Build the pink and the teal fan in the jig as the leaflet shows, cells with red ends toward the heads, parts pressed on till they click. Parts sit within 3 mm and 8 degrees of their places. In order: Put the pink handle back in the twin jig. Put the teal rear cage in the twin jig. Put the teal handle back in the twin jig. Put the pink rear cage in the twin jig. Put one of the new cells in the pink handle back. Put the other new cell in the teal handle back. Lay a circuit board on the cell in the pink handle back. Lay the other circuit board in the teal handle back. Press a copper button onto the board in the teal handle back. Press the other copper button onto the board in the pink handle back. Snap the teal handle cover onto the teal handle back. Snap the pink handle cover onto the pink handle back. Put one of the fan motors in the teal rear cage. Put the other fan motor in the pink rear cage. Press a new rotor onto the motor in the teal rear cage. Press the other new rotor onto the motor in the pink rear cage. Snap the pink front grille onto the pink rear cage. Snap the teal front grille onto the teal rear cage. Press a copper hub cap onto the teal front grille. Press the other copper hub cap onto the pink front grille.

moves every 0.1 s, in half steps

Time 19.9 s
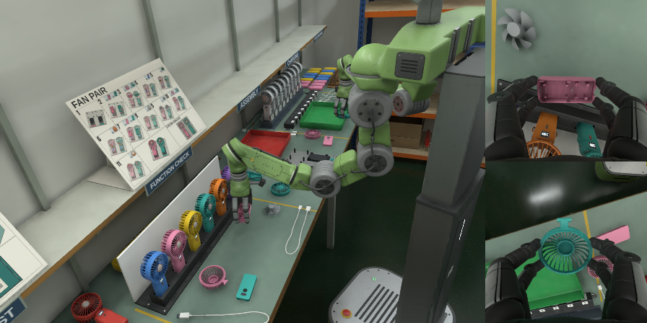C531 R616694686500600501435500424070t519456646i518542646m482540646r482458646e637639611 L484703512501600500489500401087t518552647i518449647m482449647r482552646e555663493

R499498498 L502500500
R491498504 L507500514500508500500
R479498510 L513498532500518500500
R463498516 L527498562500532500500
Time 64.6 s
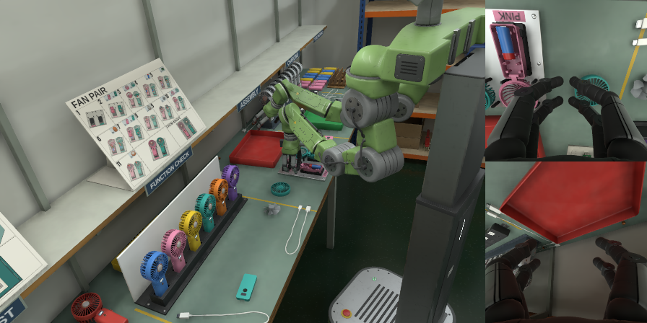C531 R513681652464579550418499442090t519447647i518554646m482553646r482447647e601649584 L536704576501600500457500409008t519512646i518488646m482488647r482512647e571655509

hold
R504498501
hold
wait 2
L490498489t500506500i500494500m500494500r500506500
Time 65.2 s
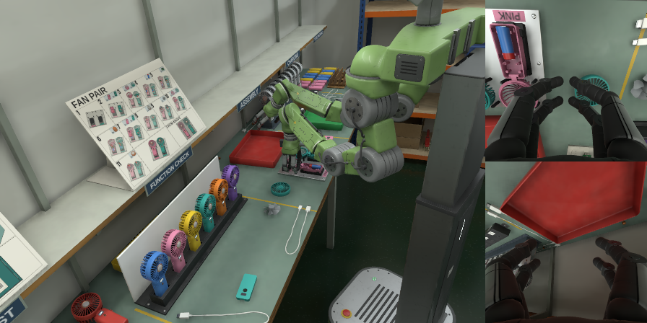C531 R513681652464579550418499442090t519447647i518554646m482553646r482447647e602649584 L536704576501600500457500409008t519512646i518488646m482488647r482512647e571655509

L472496479t500511500i500489500m500489500r500512500
L446494461t500515500i500485500m500485500r500515500e484506490
Re496496501 L423492445e478510489
L404490428r500507500
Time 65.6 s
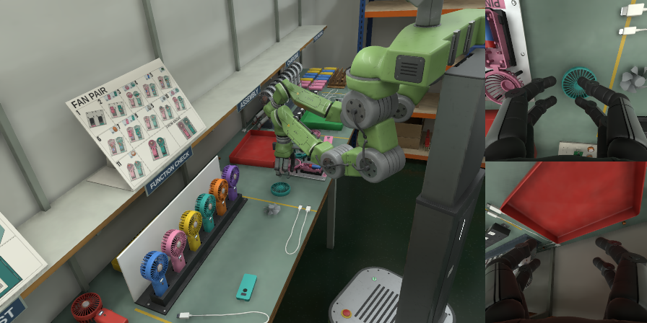C531 R513681652464579550418499442090t519447647i518554646m482553646r482447647e601650584 L526703569501600500458501409035t519526646i518475646m482475647r482525647e569656507

L398488419
L398488408
L402488403
L407488398
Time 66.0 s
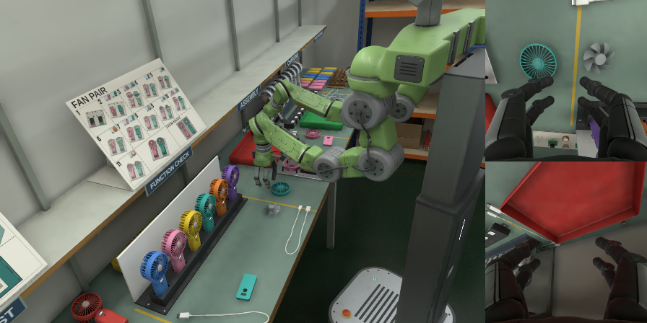C531 R513681652464579550418499442090t519447647i518554646m482553646r482447647e602649584 L505701552501600501457501410040t519528646i518472646m482472647r482528647e562656503

L410488393
L417488388
Re498496501 L424490386e462506477
L431490381
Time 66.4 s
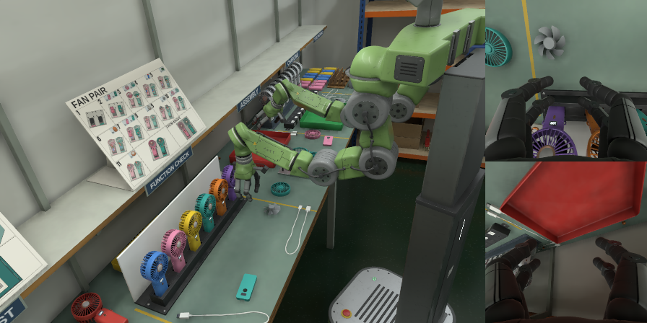C531 R513681652464579550418499442090t519447647i518554646m482553646r482447647e602649584 L488699529501600501457501410040t519528646i518472646m482472647r482528647e555656498

L436488378
L441488375
L448490373
L454488370
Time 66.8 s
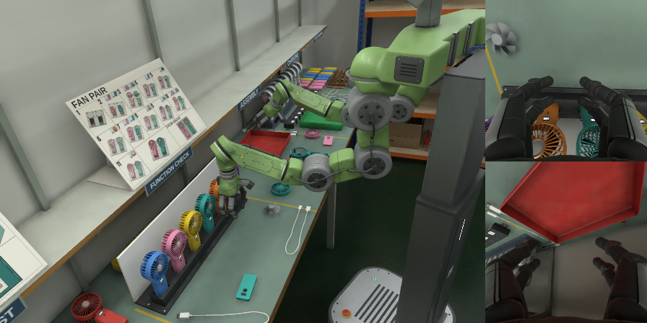C531 R513681652464579550418500442090t519447647i518554646m482553646r482447647e602649584 L475697504501600501457501410040t519528646i518472646m482472647r482528647e548655491

L461488368
L469490368
L474490365
L481488364
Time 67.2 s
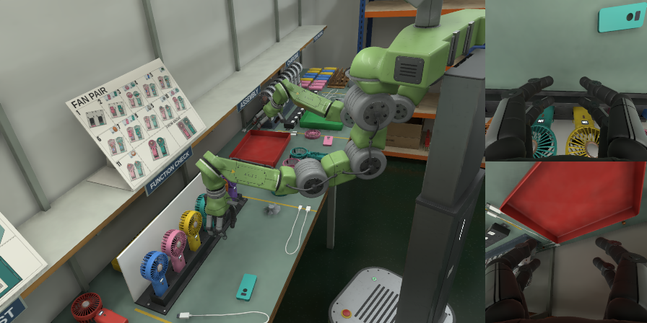C531 R513681652464579550418500442090t519447647i518554646m482553646r482447647e602649584 L468696480501600501457501410040t519528646i518472646m482472647r482528647e541653482

L487488363
L493488363497500503500
L499490362
L506490362
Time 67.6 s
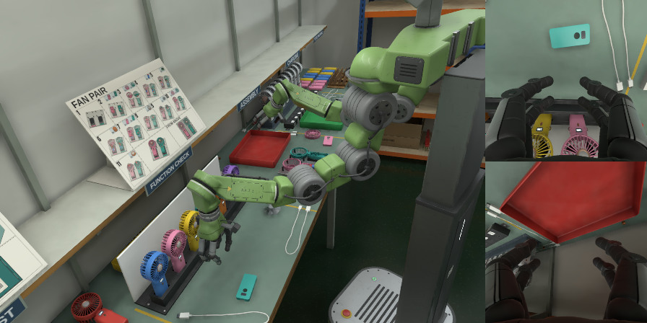C531 R513681652464579550418500442090t519447647i518554646m482553646r482447647e602649584 L465694448500600501457501410040t519528646i518472646m482472647r482528647e536651470

L512490363
L516492362
L519496365
L521502375
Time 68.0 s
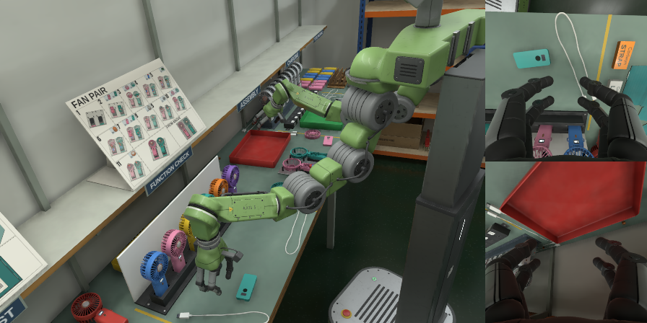C531 R513681652464579550418500442090t519447647i518554646m482553646r482447647e602649584 L467693423500600501457501410040t519528646i518472646m482472647r482528647e533647457

L521508392
L517514426
L512516458
L506512483
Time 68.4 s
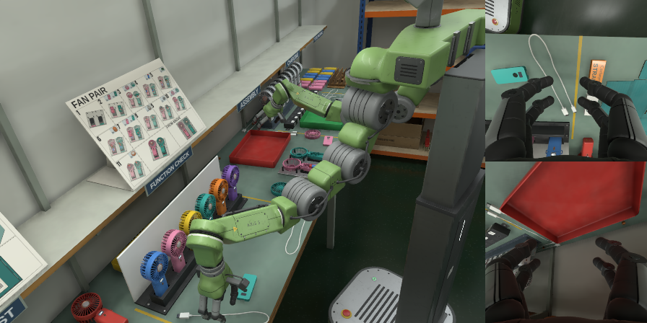C531 R513681652464579550418500442090t519447647i518554646m482553646r482447647e602649584 L471696403500600501457501409040t519528646i518472646m482472647r482528647e532646448

hold
hold
hold
Re498496500 Le496508499
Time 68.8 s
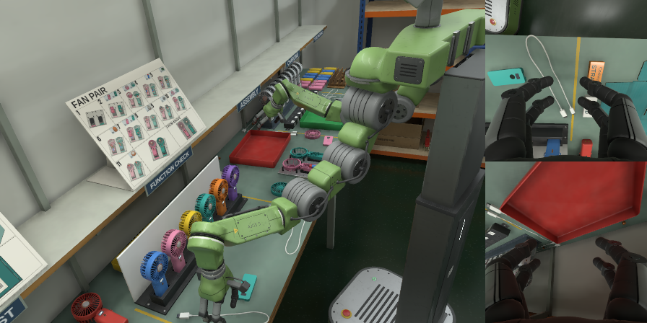C531 R513681652464579550418500442090t519447647i518554646m482553646r482447647e602649584 L471696402500600500457500409040t519528646i518472646m482472647r482528647e532646448

hold
R506498491
R511498478
R519500455
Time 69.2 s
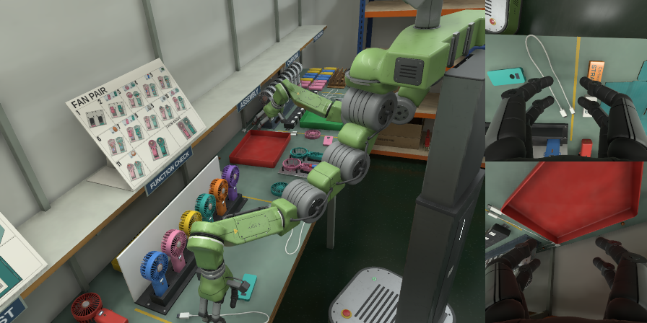C531 R514681650464579550418500442090t519447647i518554646m482553646r482447647e603650583 L471696402500600500457500409040t519528646i518472646m482472647r482528647e532647447

R526498432
R529498429
R524498442
R515500464
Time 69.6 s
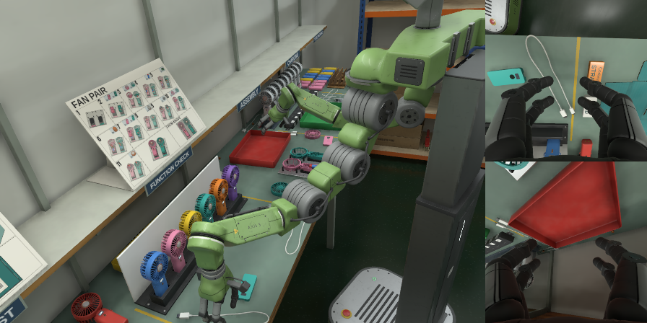C531 R518681638464578550418499442090t519447647i518554646m482553646r482447647e609655576 L471696402500600500457500409040t519528646i518472646m482472647r482528647e532647448

hold
R502500499
hold
hold
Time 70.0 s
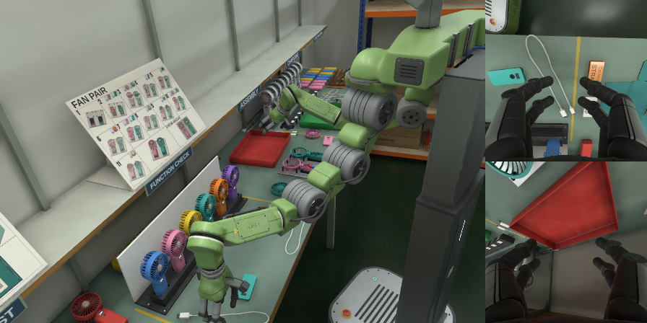C531 R519681635464579550418500442090t519447647i518554646m482553646r482447647e609655575 L470696402500600500457500410040t519528646i518472646m482472647r482528647e532647448

B503498500
B510492500
B520483500
B530474499
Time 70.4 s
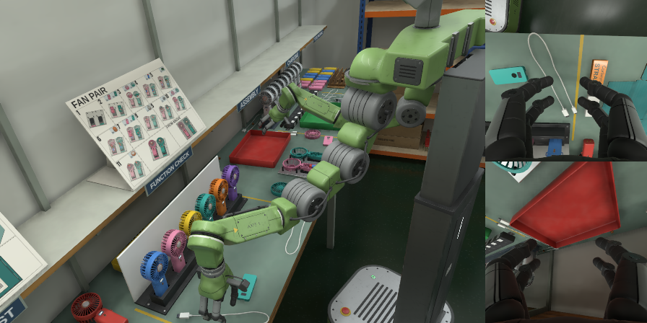C531 R519680638464578551418500442090t519447647i518554646m482553646r482447647e609655579 L470697406500600501458500409040t519528646i518472646m482472647r482528647e532647452

B539467499
B546461499
B550458499
B550457498
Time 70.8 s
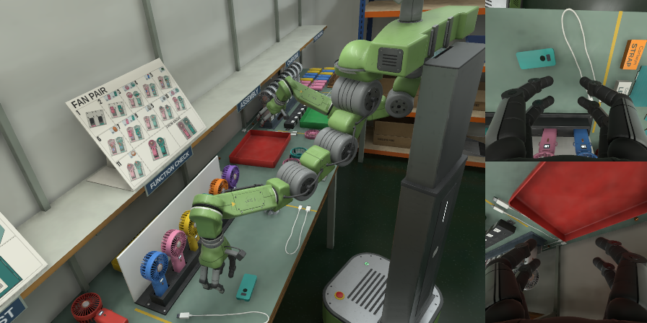C531 R517681664464579550418499443090t519447647i518554646m482553646r482447647e607655603 L468696431500600500457500410040t519528646i518472646m482472647r482528647e530647476

B548459499
B544463499
B538468499
B529475499
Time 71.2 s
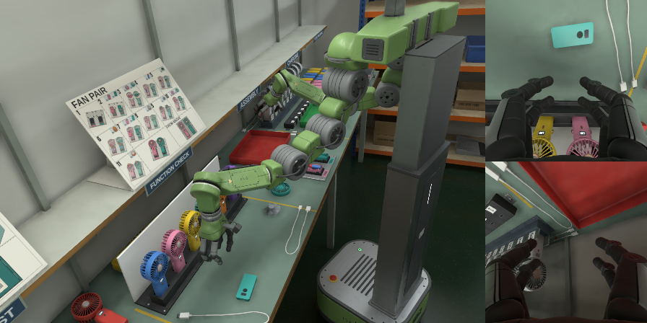C531 R515681686464579550418499443090t519447647i518554646m482553646r482447647e605655627 L466696453500600500457500410040t519528646i518472646m482472647r482528647e527647500

B518484500
B508494500
hold
hold
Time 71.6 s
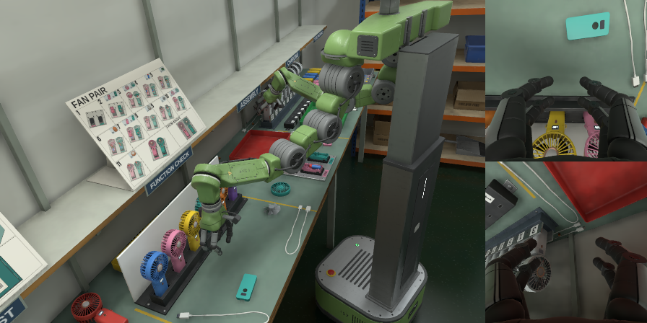C531 R515681695464579550418499443090t519447647i518554646m482553646r482447647e605655633 L465696462500600500457499410040t519528646i518472646m482472647r482528647e527647506

hold
hold
hold
hold
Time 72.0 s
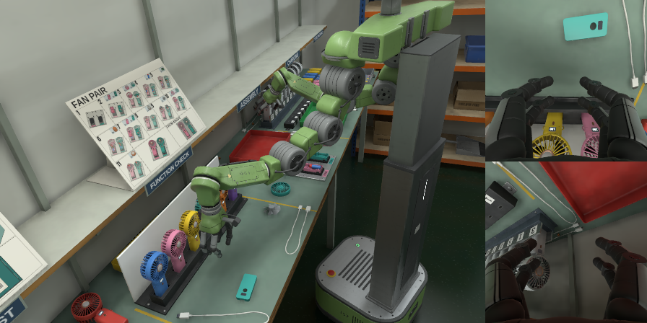C531 R515681694465579551418500443090t519447647i518554646m482553646r482447647e604655633 L465697461500600500457500410040t519528646i518472646m482472647r482528647e527647506

hold
hold
hold
hold
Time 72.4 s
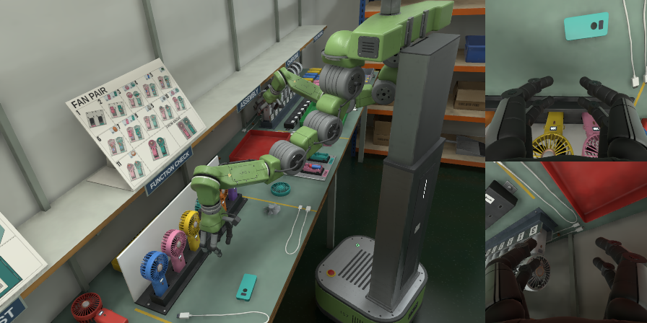C531 R515681694465579551418500443090t519447647i518554646m482553646r482447647e605655633 L465697462500600500457500410040t519528646i518472646m482472647r482528647e527647506

L507482504499502498500t500506500i500494500m500494500r500506500
L512464509496506493500t500510500i500490500m500490500r500510500
L517434516493514488500
L519412523492524484500i500494500
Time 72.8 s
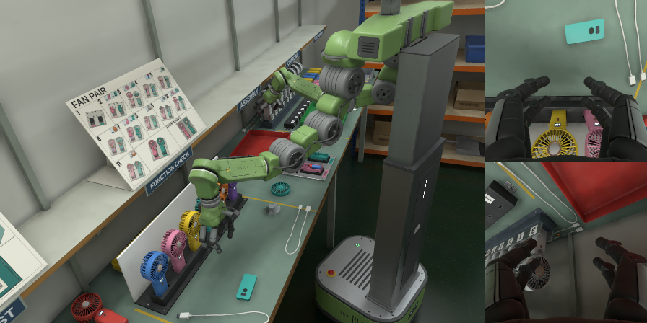C531 R515681694465579551418500443090t519447647i518554646m482553646r482447647e604655633 L466690463504600497453499412055t519536646i518465646m482465647r482536647e526645508

L507394539490544483500
L492392560487562485500
L479408588487578487500
L472430611487588487500
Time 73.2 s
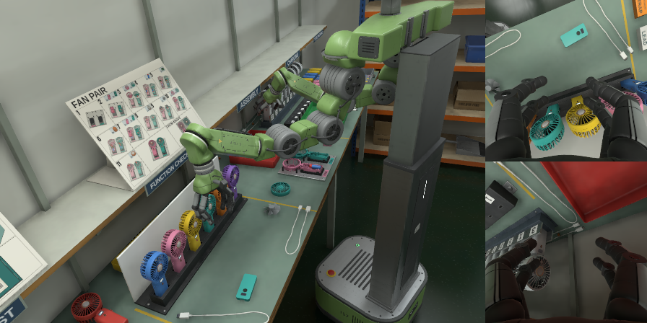C531 R515681694465579551418500443090t519447647i518554646m482553646r482447647e604655633 L465670474510598485422498437059t519538646i518463646m482463647r482538647e524635516

L476454628484586488500
L489470635481578492500
L505482637477568495500
L517486638474560496500
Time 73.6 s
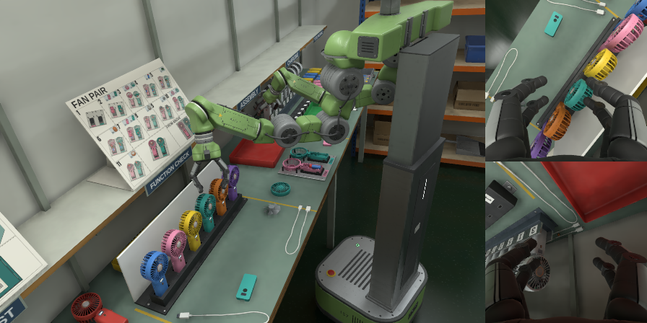C531 R515681694465579551418500443090t519447647i518554646m482553646r482447647e604655633 L462662501502594467401499490059t519538646i518463646m482463647r482538647e529636535

L525494637474550498500
L532498637473544500500
Re498502501 L538506634474540504500e576518561
L541512633476536507500
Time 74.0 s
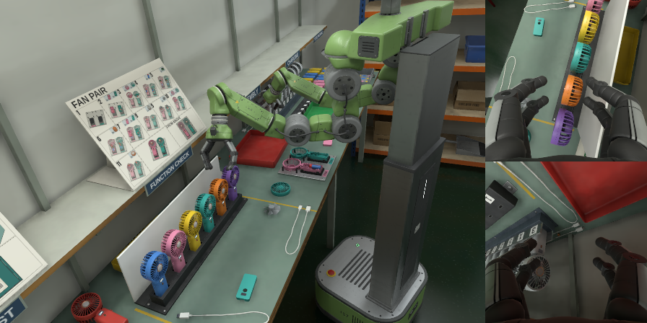C531 R515681694465579551418500443090t519447647i518554646m482553646r482447647e604655633 L467662528488586450403500523059t519538646i518463646m482463647r482538647e542644549

L545518632476532507500
L548526628480526508500
L551536625482520506500
L554546620486514505500
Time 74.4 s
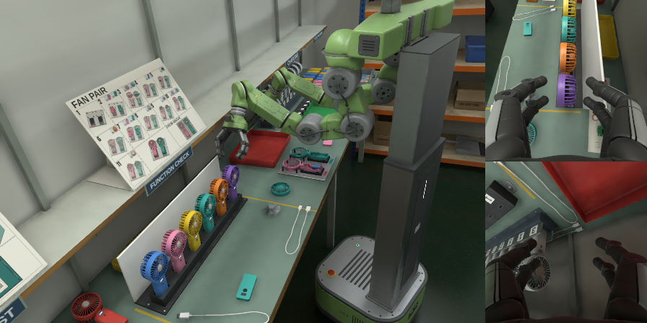C531 R515681694465579551418500443090t519447647i518554646m482553646r482447647e604656633 L476666554472576441409500542059t519538646i518463646m482463647r482538647e555649557

L554560613491508504500
L554574603495504505500
L549590581495500503500
L540602559495498503500
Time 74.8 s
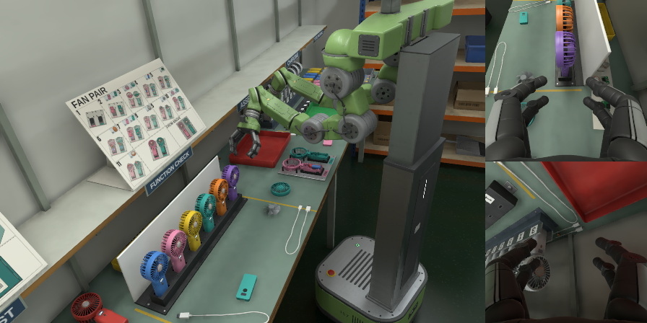C531 R515681694465579551418500443090t519447647i518554646m482553646r482447647e604656633 L486680575467571438412500547059t519538646i518463646m482463647r482538647e561651561

L523610526495498503500
L504608499493500504500
L488592481493504504500
L474568481493506504500
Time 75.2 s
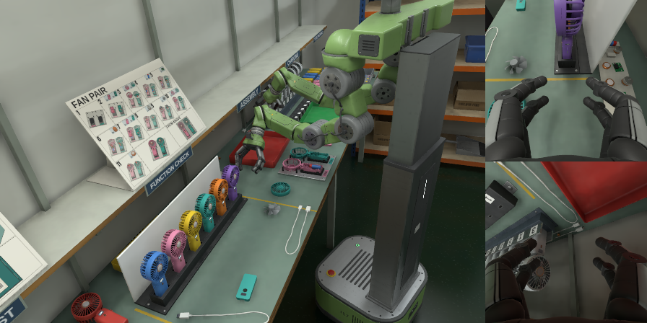C531 R515681694464579551418500443090t519447647i518554646m482553646r482447647e604656633 L488701577466566434412501547059t519538646i518463646m482463647r482538647e562659562

L453538497
L434516517497502503500
L423502531500502502500
L420500537
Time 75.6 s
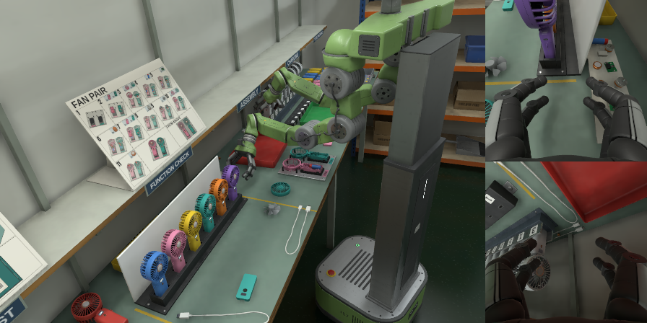C531 R515681694464579551418500443090t519447647i518554646m482553646r482447647e604656633 L475707579463564432412501548059t519538646i518462646m482463647r482538647e553659568

L420496537
L418496532
L416496515
L415496494
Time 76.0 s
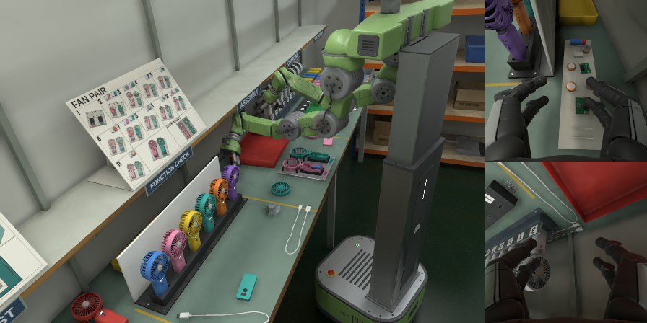C531 R515681694464579551418500443090t519447647i518554646m482553646r482447647e604656633 L458707586463564432412501548059t519538646i518462646m482463647r482538647e539653578

L421496469
L429496453
L436498440
L440496439
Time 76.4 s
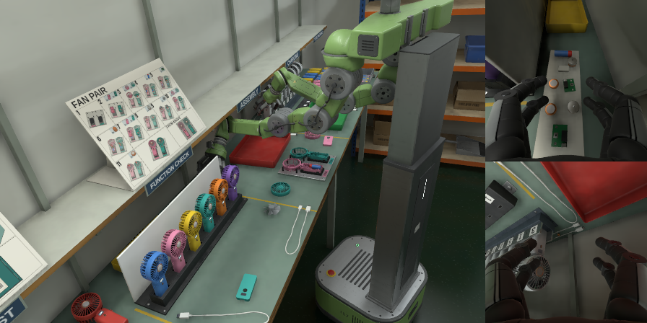C531 R515681694464579551418500443090t519447647i518554646m482553646r482447647e604656633 L443707577463564432412501548059t519538646i518462646m482463647r482538647e528649577

L454496450
L469496464
L486498480
hold
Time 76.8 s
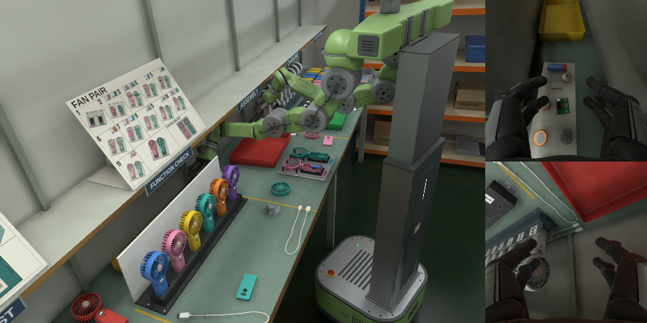C531 R515681694465579551418500443090t519447647i518554646m482553646r482447647e604656633 L435707570463564433413501548059t519538646i518462646m482463647r482538647e524647575

hold
L504496501
L502496499500500502500i500499500m500499500r500501500
L498496489493494504500
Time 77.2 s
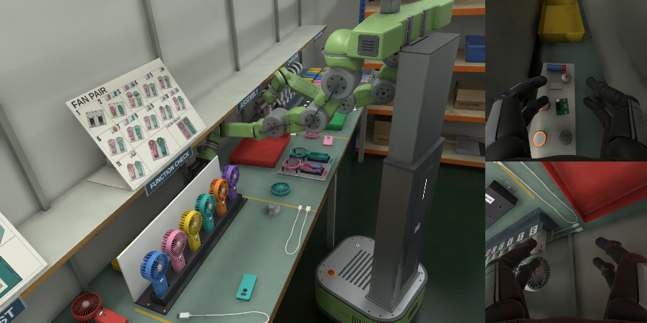C531 R515681694464579551418500443090t519447647i518554646m482553646r482447647e604656633 L435707569463564432412500548060t519538646i518462646m482462647r482538647e524647575

L495498476488492507500
L479494456490504506500
L470494433497512503500
L473498414502492500500
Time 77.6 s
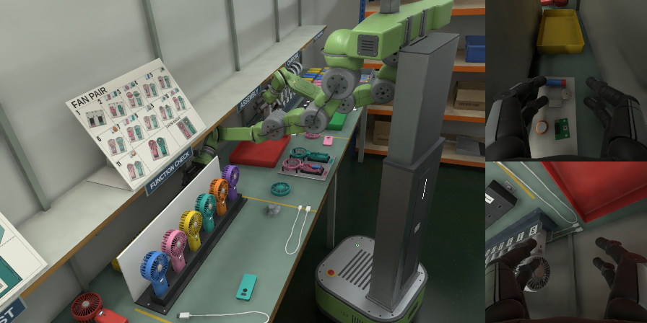C531 R515681694465579550418500443090t519447647i518554646m482553646r482447647e604656633 L430706559460559430413500549060t519538646i518462646m482462647r482538647e523649572

L487508409504468499500e439466480
Re498496501 L496512429507472497500e450474484
L506518458509488496500
L508508483
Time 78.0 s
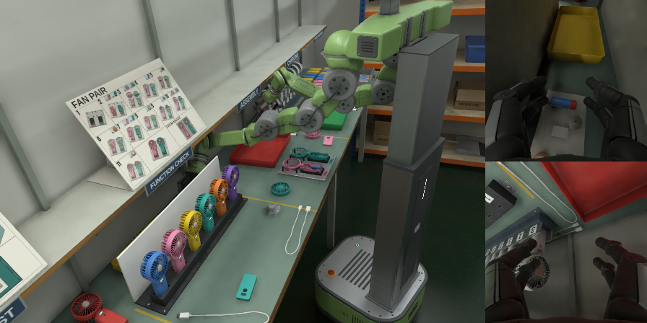C531 R514681694465579551418500443090t519447647i518554646m482553646r482447647e604655633 L429710546473563428406500535060t519538646i518462646m482462647r482538647e516645567

L508502494504500499500
L504494499
hold
hold
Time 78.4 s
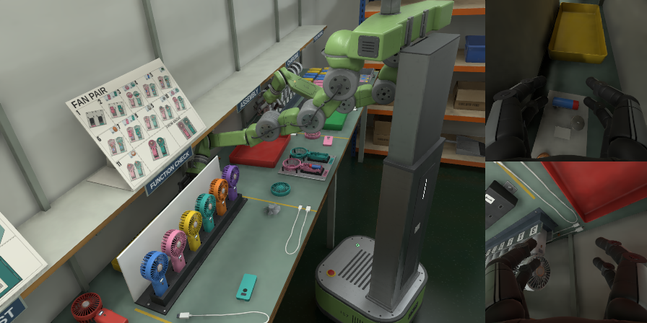C531 R515681694464579551418500443090t519447647i518554646m482553646r482447647e605655633 L429710546473564428406500535060t519538646i518462646m482462647r482538647e516646566

hold
hold
hold
L506496501
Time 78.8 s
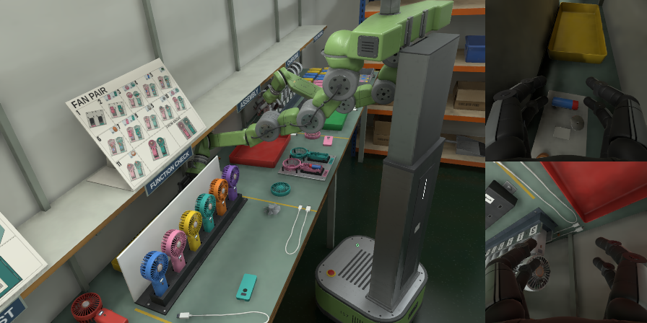C531 R515681694465579551418500443090t519447647i518554646m482553646r482447647e605655633 L429710546473564428406500535060t519538646i518462646m482462647r482538647e516646566

hold
hold
hold
L502508499
L503520497
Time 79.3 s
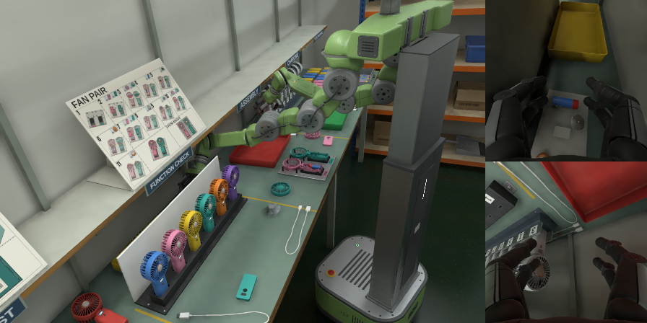C531 R515681694465579551418500443090t519447647i518554646m482553646r482447647e605655633 L429711546473564428406500535060t519538646i518462646m482462647r482538647e516646566

L503526497
L502524499
L504514499
hold
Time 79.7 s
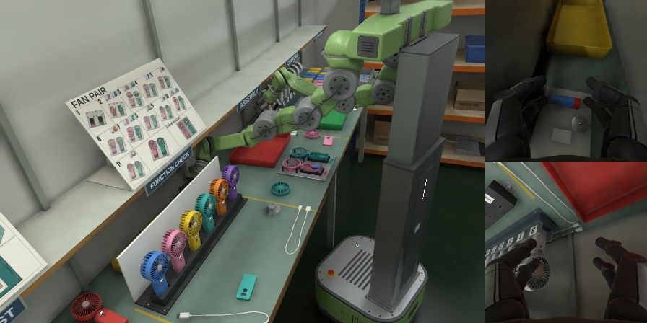C531 R515681694465579551418500443090t519447647i518554646m482553646r482447647e605655633 L429715546473564428406500535060t519538646i518462646m482462647r482538647e514645567

hold
Lt500497500i500503500m500503500r500497500
Lt500492500i500508500m500508500r500492500
Lt500488500i500512500m500512500r500488500
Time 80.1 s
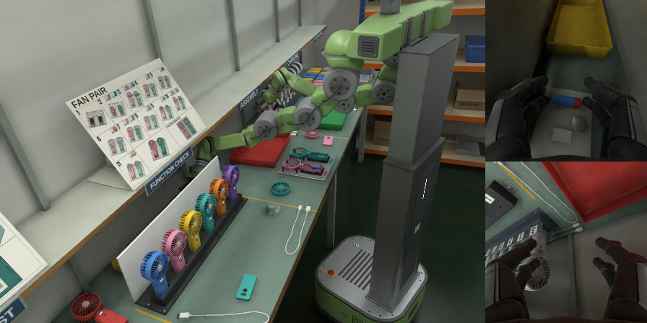C531 R515681694464579551418500443090t519447647i518554646m482553646r482447647e605655633 L429715546473564428406500535051t519533646i518466647m482465647r482534647e514646567

Lt500499500i500502500m500502500r500498500
Lt500496499i500506499m500507498r500493498
Lt500494498i500510497m500513497r500488497
Lt500489497i500516496m500518495r500482495
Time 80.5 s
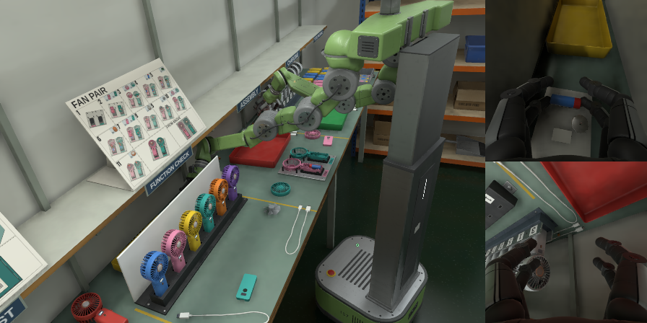C531 R515681694465579551418500443090t519447647i518554646m482553646r482447647e605655633 L429715546473564428406500535034t519526645i518475645m482469646r482531646e514646567

Lr500483496
Lm500517496
Lt500499500i500502500
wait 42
L504482501
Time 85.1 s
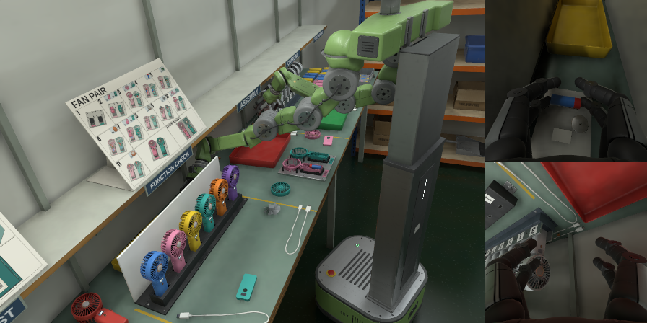C531 R515681694465579551418500443090t519447647i518554646m482553646r482447647e605655633 L429715546473564428406500535020t519520644i518484643m482469646r482531646e514646567

L503466505
L507450524498502501500
L516444547493502503500
L533454580486504505500
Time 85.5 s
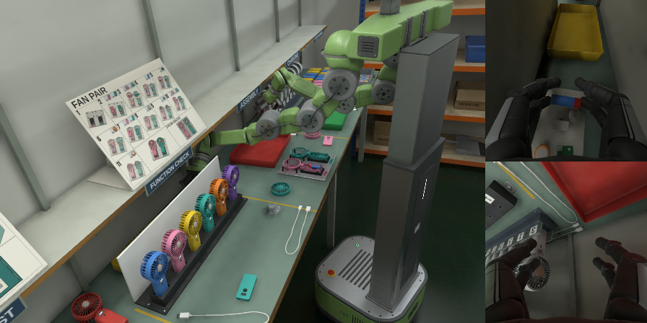C531 R515681694465579551418500443090t519447647i518554646m482553646r482447647e605655633 L430707550471563428407500537020t519520644i518484643m482469646r482531646e517645568

L550468604482504508500
L573488608475502509500
L592498598473498510500
L611506577473496510500e551524553
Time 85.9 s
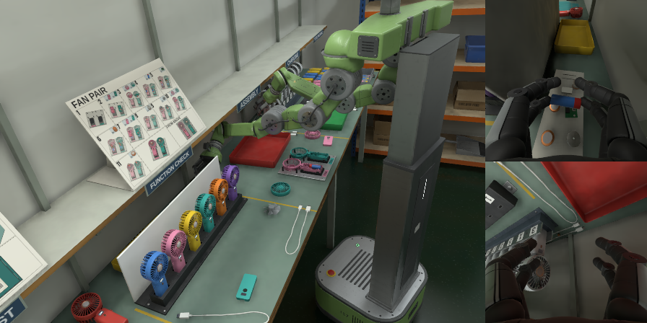C531 R515681694465579551418500443090t519447647i518554646m482553646r482447647e605655633 L443703571467549419408500538020t519520644i518484643m482469646r482531646e524646580

L623508562475496511500e561536537
Re498500501 L629512547482494506500e567536520
L633512539493494503500
L632512533512494494500
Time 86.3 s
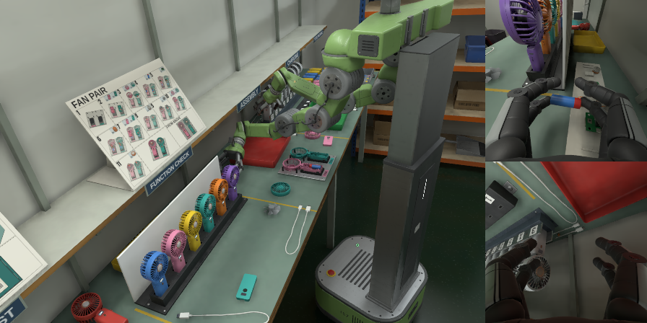C531 R515681694465579551418500443090t519447647i518554646m482553646r482447647e605655633 L468705583466537414407499536020t519520644i518484643m482469646r482531646e539654584

L631514527527494488500
L620514522536496486500
L605518516536498486500
L576518510527500488500
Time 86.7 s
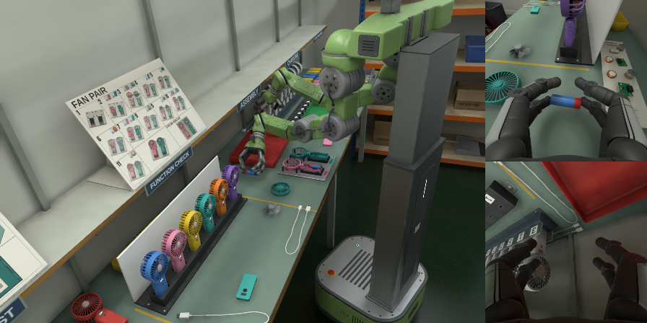C531 R515681694465579551418500443090t519447647i518554646m482553646r482447647e604655633 L492709588471558424406499535020t519520644i518484643m482469646r482531646e556658575

L548514505516500492500
L522508501
L508504500
hold
